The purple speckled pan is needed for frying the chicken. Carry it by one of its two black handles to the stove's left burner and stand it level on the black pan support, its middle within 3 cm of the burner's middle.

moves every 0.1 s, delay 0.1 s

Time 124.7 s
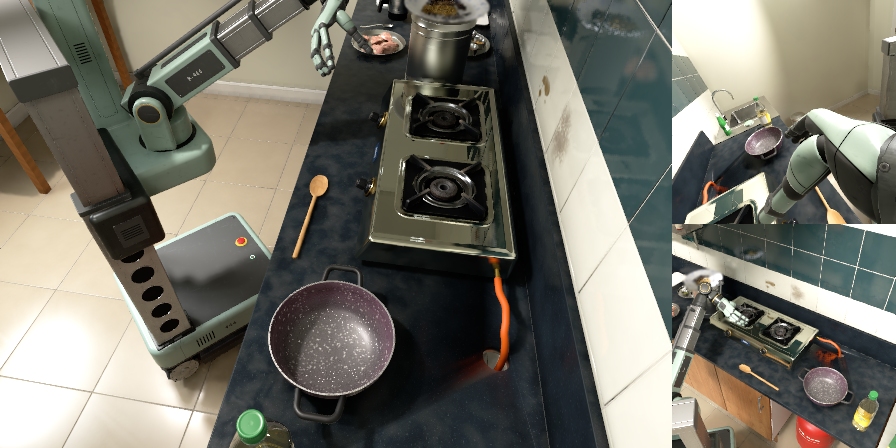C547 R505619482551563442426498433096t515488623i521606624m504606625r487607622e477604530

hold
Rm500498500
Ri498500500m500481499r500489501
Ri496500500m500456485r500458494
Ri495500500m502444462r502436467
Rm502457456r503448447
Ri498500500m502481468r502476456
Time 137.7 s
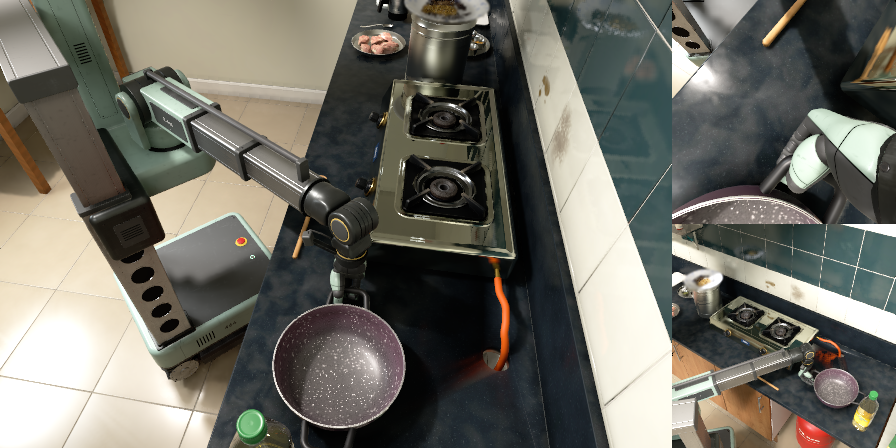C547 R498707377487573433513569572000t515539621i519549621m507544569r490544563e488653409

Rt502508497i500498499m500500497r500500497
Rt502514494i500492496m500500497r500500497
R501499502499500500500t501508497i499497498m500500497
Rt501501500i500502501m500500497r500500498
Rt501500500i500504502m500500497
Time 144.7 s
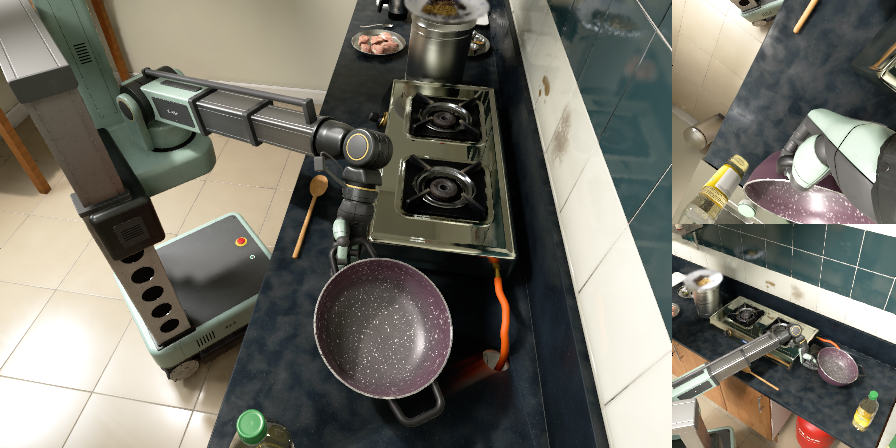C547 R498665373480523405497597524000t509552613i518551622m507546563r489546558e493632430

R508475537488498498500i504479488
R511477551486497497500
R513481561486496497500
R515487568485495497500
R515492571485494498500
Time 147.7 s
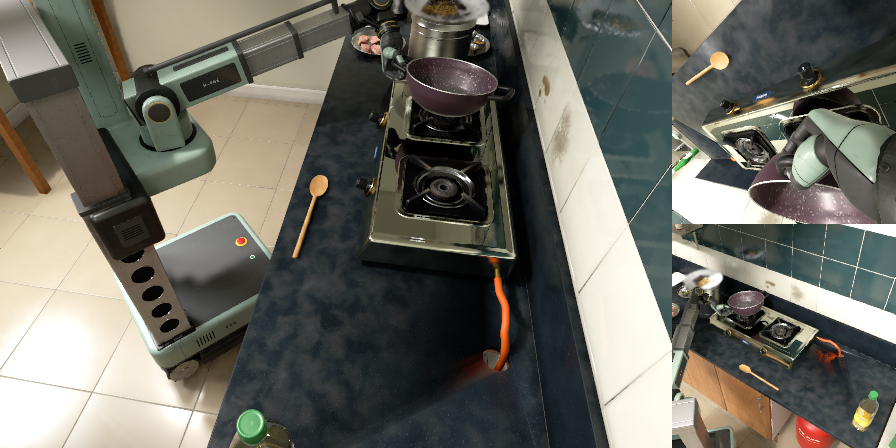C547 R545656533534491406501600491000t509553614i518550622m507547563r489547557e508638575

R507512521
R504513511
R503512504501500498500
R501511500502500497500
R499511497503500495500
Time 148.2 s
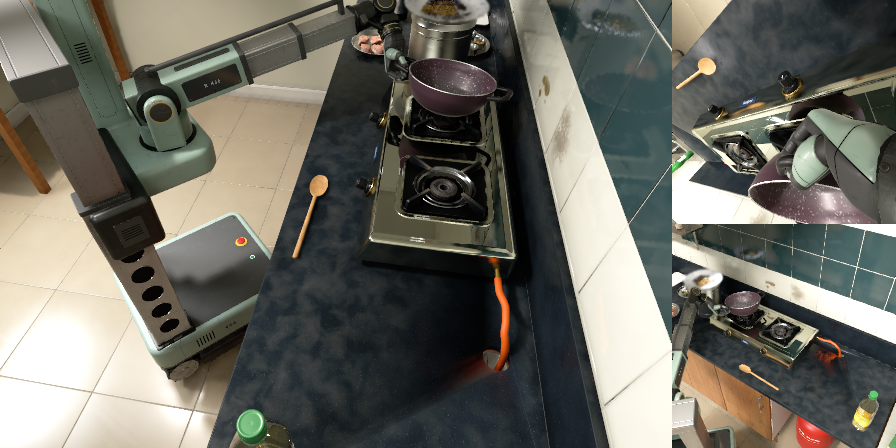C547 R547662539534493406500600492000t509553614i518549622m507547563r489547557e511642580

R497512496504500493500
R495512496506500491500
R496509497505500491500
R497504498504500493500
R499501499
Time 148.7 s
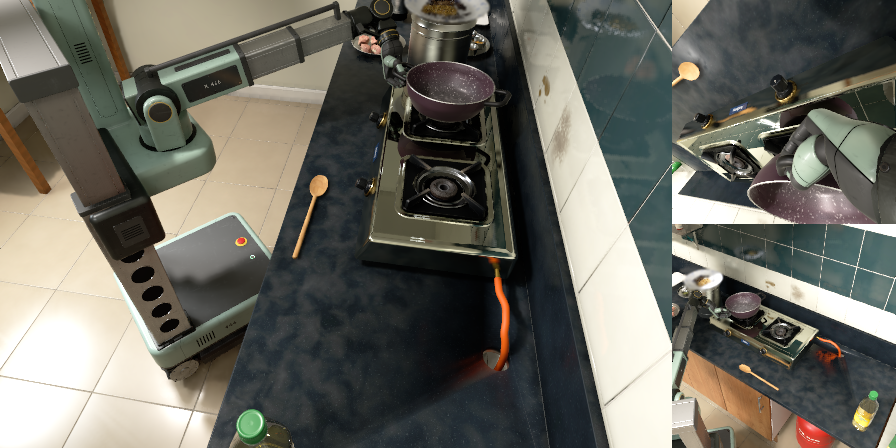C547 R546667538533497406508600500000t509552614i518549621m507547563r489546557e507644577

hold
R500498500499500497500t511503502i504479487
hold
hold
R500500501503497502500t507502502i502485492m500499500r500498499
R501501502507494503500t502501501i501495498r500499499
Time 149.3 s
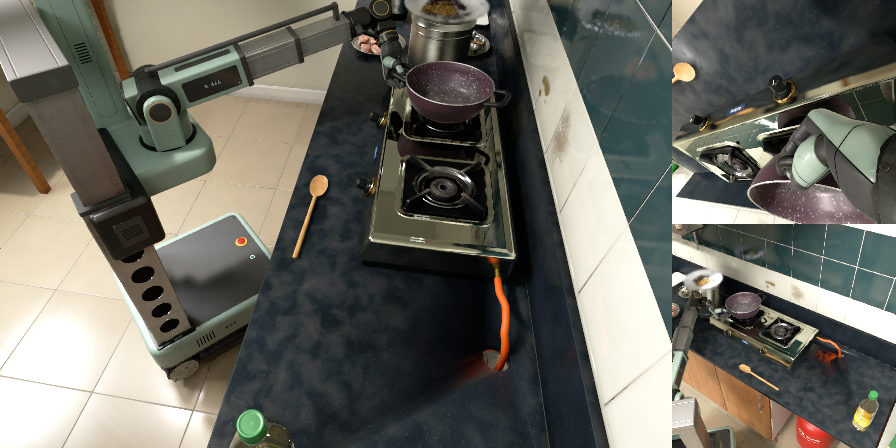C547 R546667538533497406509600500000t509553614i518549621m507547563r489546557e507644577

R502502503509491504500t499500500i499500500m500500499r500500499
R502502503510490504500t499500500i499500500m500500499
R502503504510490505500
R502503504511490506500t500499500i500500499m500499500
R502503503511490506500t501495503i500503500m500499502r500498499
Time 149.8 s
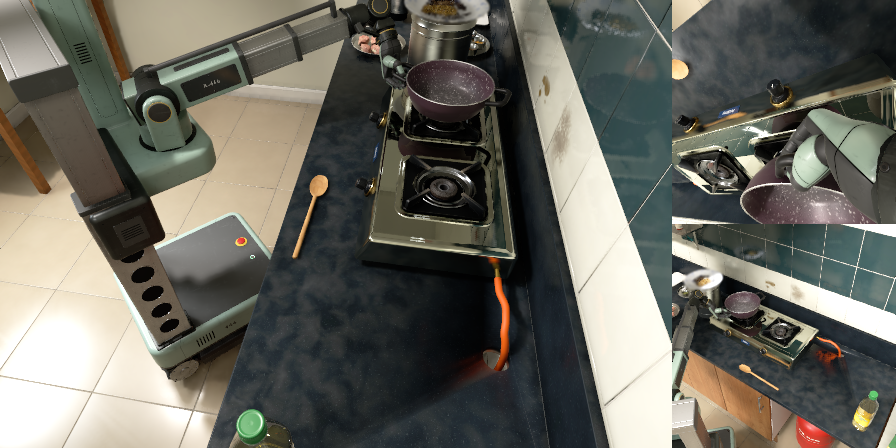C547 R547669539543511411500599513000t509551614i518551622m507547563r489547558e505639573

R502503503511490506500
R501503503510490506500t502492504i500505501r501498500
R501503503510490507500t501492504i499504501
R501503503510490507500t501493503r501497499
R501503503510490507500
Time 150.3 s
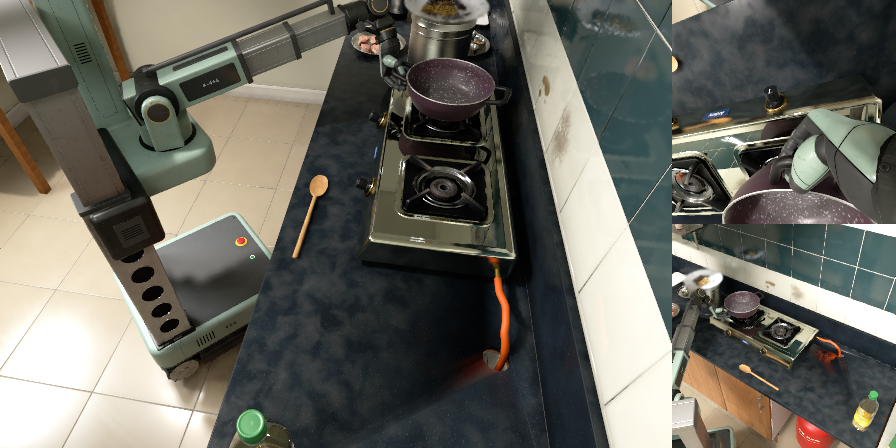C547 R547671541553528420488596526000t511544617i517556623m507546565r490546559e504635567

R501503503510490507500t500490504i499505501m500500502r500497500
R501503503509490508500t502484506i499508502m500497504r501495504
R501502503509490508500t504481506i499509502m500499504r501493506
R501502503509491508500t504483505i499505501r501494506
R501502502509491508500t502482504i499506501m500500502r500496505
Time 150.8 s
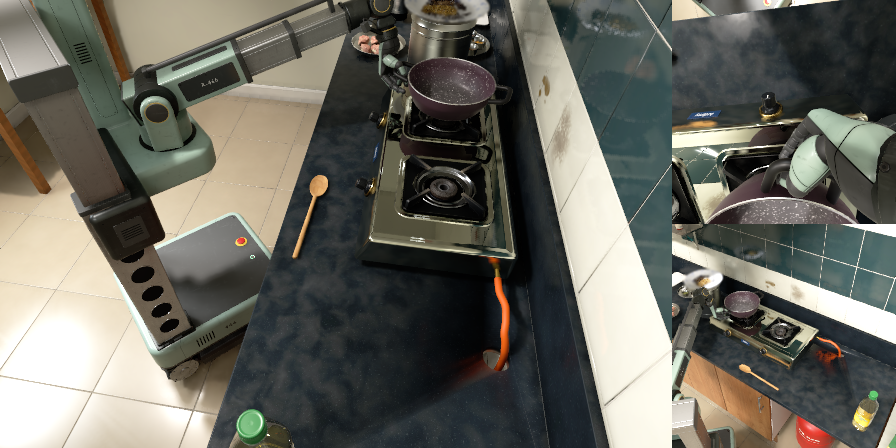C547 R548673543559546434472589536010t517530622i516565625m507545569r490542563e505631562

R501502501508491509500m500500502r500496505
R500502501508491509500t499487502i499504500r500496505
R500502502508492509500t498490501m499500502r500496505
R499501502507492509500t497491501i500503500m499500502
R499501502507492509500t496494500r500497503
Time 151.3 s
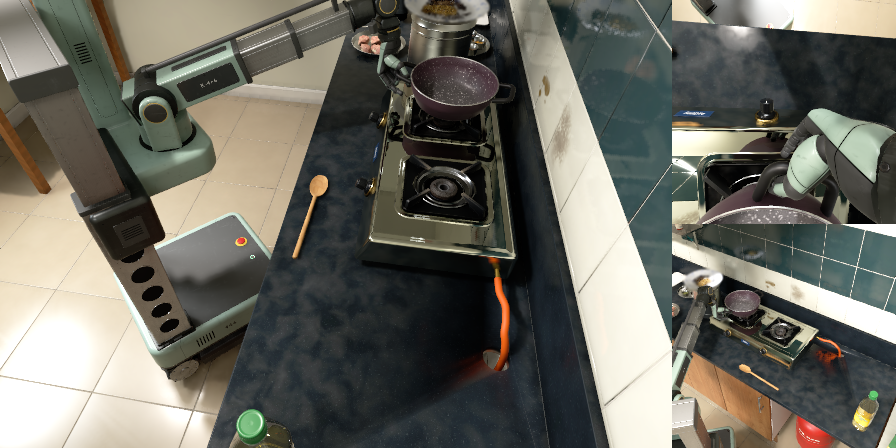C547 R547675545560561447455580541025t520517625i515570625m506544572r490539569e509629557

R499501502507491509500t495497500m500500502
R499501502507492509500t494496500i500504500r501497502
R497498503506492509500t495497500m500499501r501498501
R495495504504492507500t496498500m500499501r501499500
R494493505503494505500t497500500r500500499
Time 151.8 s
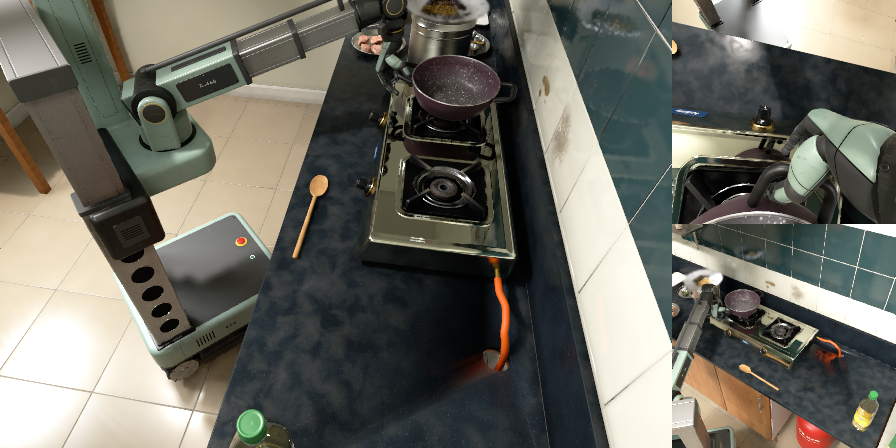C547 R546675547557572460441570541032t514512624i515575625m506544574r491537571e512626553

R493493505502497504500t499502500r500500498
R493492505t501505500r500502497
R492490505t502505500r500502497
R491487506t503506500r500502497
R490485506r499502498
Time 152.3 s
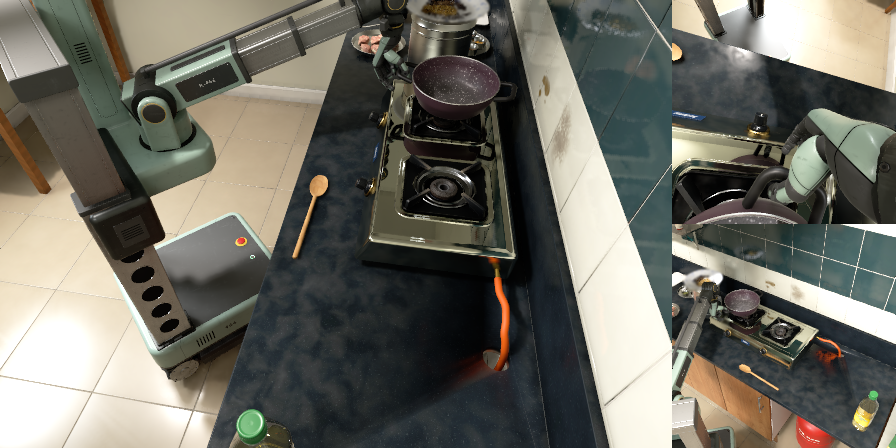C547 R543672549556574463437567540029t514515624i515575625m506543574r491539567e511623554

R490483507t502504500
R489480507r500501500
R486476509
R483471510t501501499i500503500
R479468514500500499500t501497499i500506500
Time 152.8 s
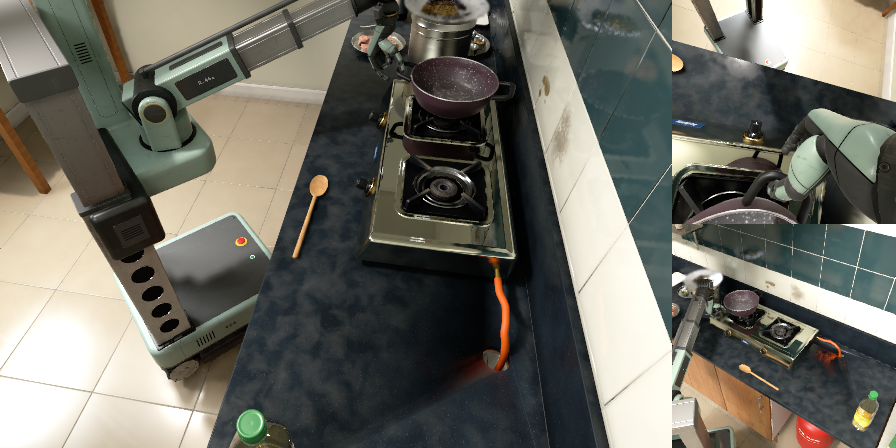C547 R538663552556574463437567541026t516518624i515575625m506543574r490540566e506616557

R475465516t500498500i500502500
R470466519499500498500t499495500i500503500
R467467521498500497500t499493500i500505500
R465473522497500496500t499490500i499509500
R466478522497500496500t500488500i500511500
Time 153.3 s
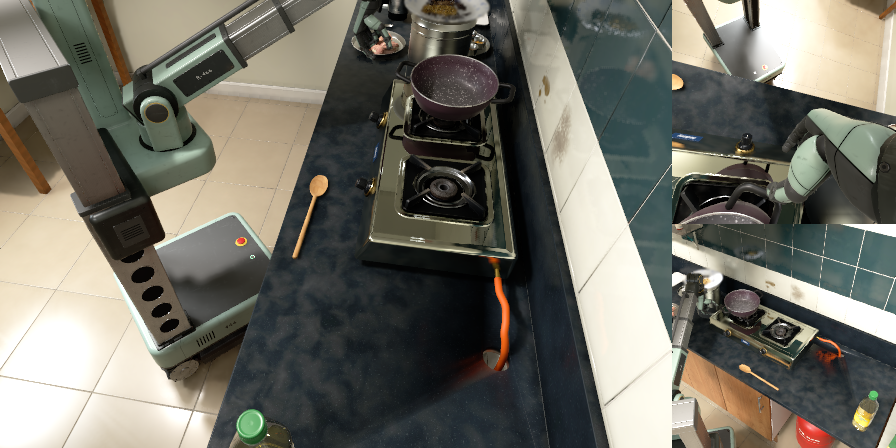C547 R527650559558572462439569539036t515511624i515582625m506543574r490541566e494605564

R470484519498500496500t500488500i500511500
R476489516498500497500t500488500i500511500
R483492511t500489500i500511500
R489495507499500499500t500489499i500510499
Ri500507498
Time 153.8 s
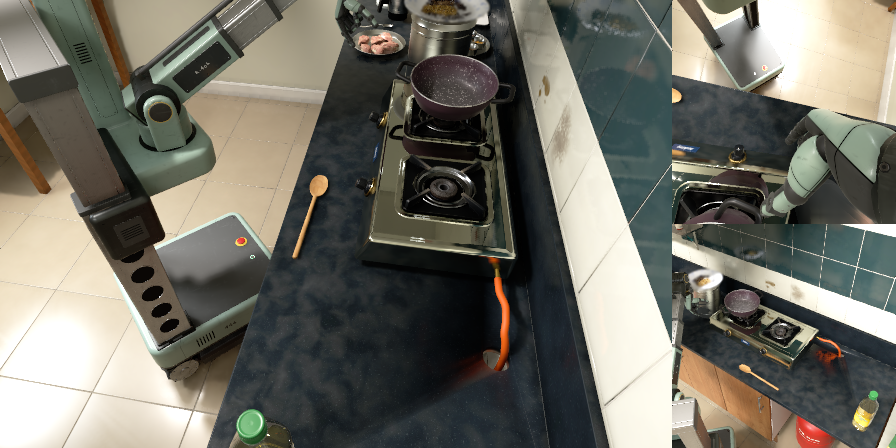C547 R516644566561568460443573537066t515491624i515602625m506543574r490541566e483601570

Ri500504499
R500500500
hold
hold
hold
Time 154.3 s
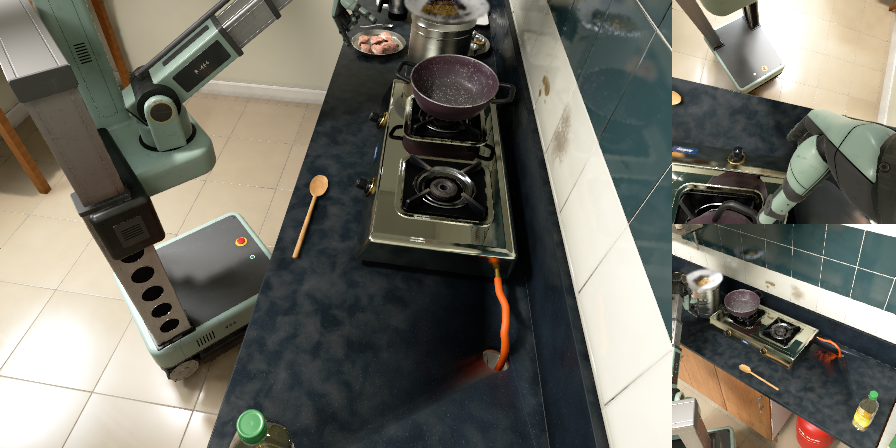C547 R515644567561568460443573537071t515488623i515605624m506543574r490541566e482601571

hold
hold
hold
R501500499
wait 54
Rt500503501i500499500
R502500498500499500500t500508501i500496501
R505501494501498500500t500511501i500494501
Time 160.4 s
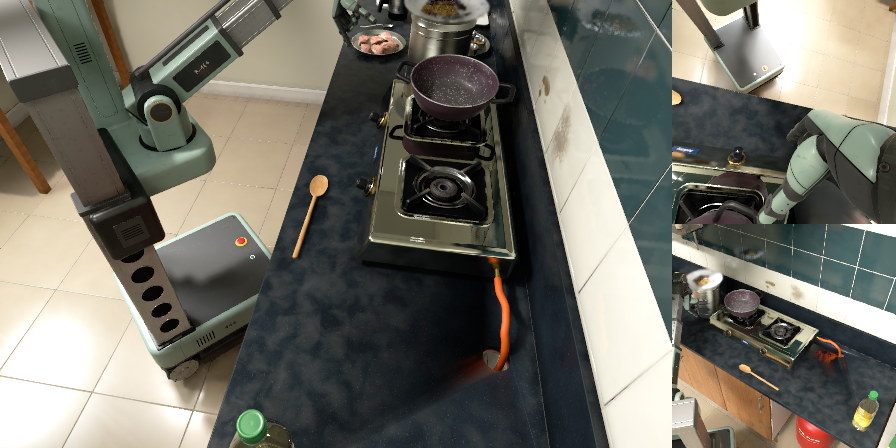C547 R516644566562568460443573537063t515493624i515599626m506543574r490541566e482601570

R509503489502497500500t500512500i500493500
R512505485504495501500t500511500i500493499
R514506482505494501500t500511500
R516506480505493502500t500512500i500494499
R516506480505493501500t500512500i500493500
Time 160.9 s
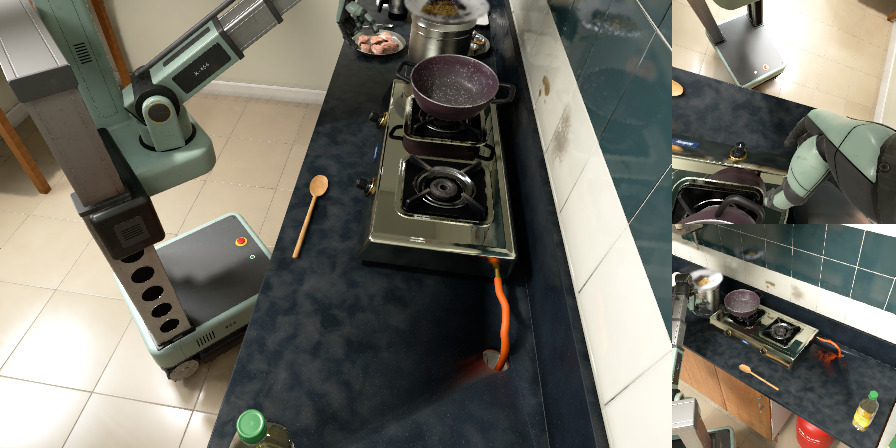C547 R520646561563571468440571537043t515509624i515590625m506543574r490541566e486603562

R516505481504494501500t500511500i500490500
R514505483504494501500t500503500i500489500
R512504485503495501500t500502500i500494500
R510503488503496501500t500501500i500495500
R507502491502497501500t500502500i500496500
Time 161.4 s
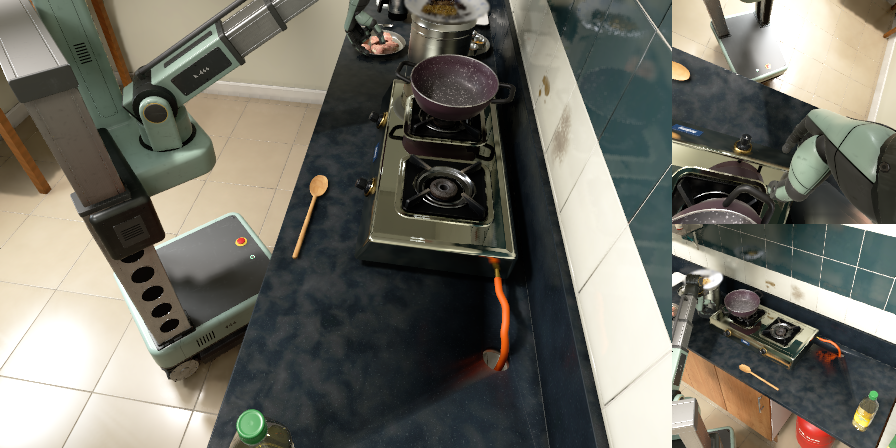C547 R526649553564573478435567536027t515518624i515577625m506543574r490541566e491604553

R505501495
Rt501512498i501487498m500500498r500500498
Rt501500500i500499500m501500500r500499500
Rt500499500m500500501
Rm500500501r500500501
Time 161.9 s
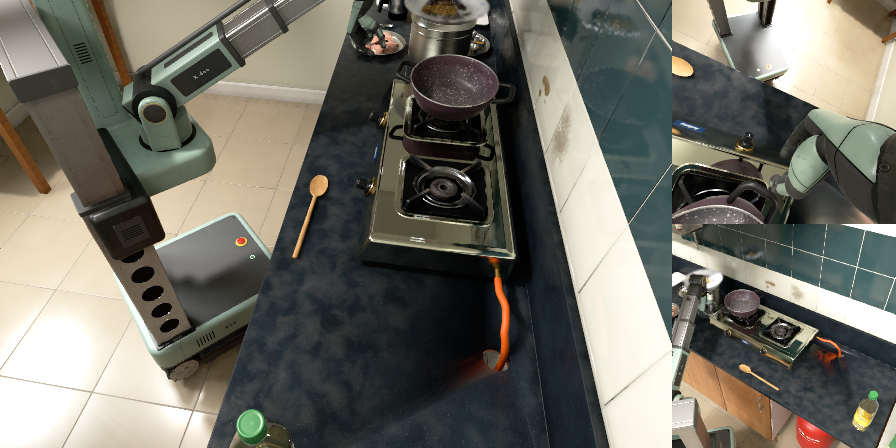C547 R527649553564574479434567535021t516521624i515572625m507543574r490540566e492604551

hold
R505506499
R514517496501501500500
R524528494
R530534492
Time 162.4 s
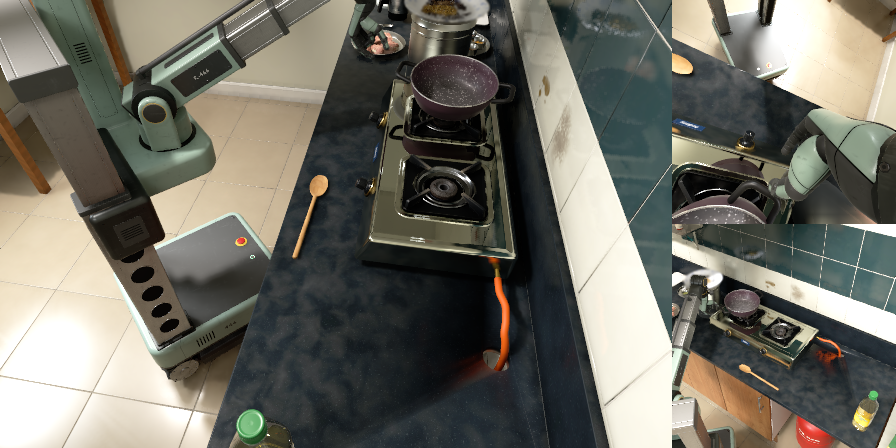C547 R531655551564574479435567536024t515520624i515574625m506543574r490540566e495608550

R529533492
R525530493
R520527494
R517525495
R514523496
